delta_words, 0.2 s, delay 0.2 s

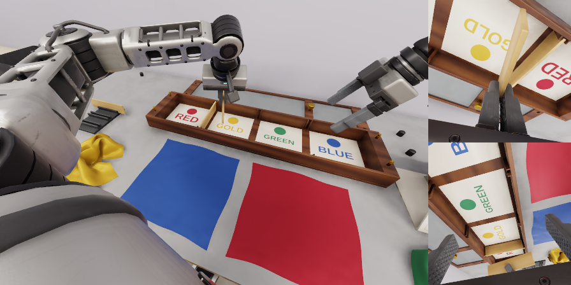R 295 243 336, -46 87 19, -38 0 -93, 110. L 29 287 467, 2 91 42, -100 0 5, 4. Base. Head 35 46. Camera 418, 0 72 69, 100 0 0

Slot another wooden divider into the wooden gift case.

R right 0 L right 81 down 3 near 13 cw 14 close 4 B500500500 E500500
